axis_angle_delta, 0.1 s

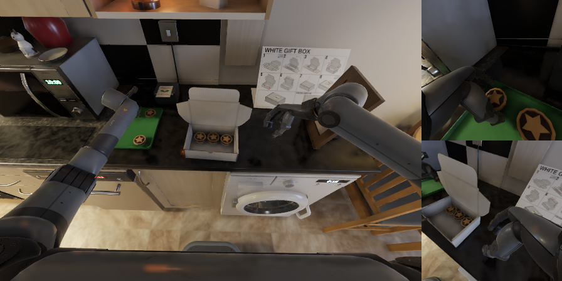R 510 -217 164, -18 39 -91, 98 19 -11, 36, tips 17 21 124, 26 73 124, 6 73 125, -13 41 66. L 742 422 31, 28 -20 -94, -57 -82 0, 47, tips 17 -3 124, 27 -89 125, 6 -44 75, -13 -40 67. Base. Head 1 52. Camera 125 1 590, 61 1 -79, 1 -100 0

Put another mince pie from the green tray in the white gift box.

right position: 0.0 0.0 0.0; gripper: 3.6; thumb: -0.1 0.1 -0.1; index: 0.0 -0.1 0.0; middle: 0.0 0.0 0.0; ring: 0.0 0.0 0.0
left position: 0.0 0.0 -0.7; rotation: 0.39 -0.91 0.16 0.1; gripper: 4.7; thumb: 0.0 0.1 0.0; index: 0.0 0.0 0.0; middle: 0.0 0.0 -0.1; ring: 0.0 0.0 0.0
base: 0.0 0.0 0.0
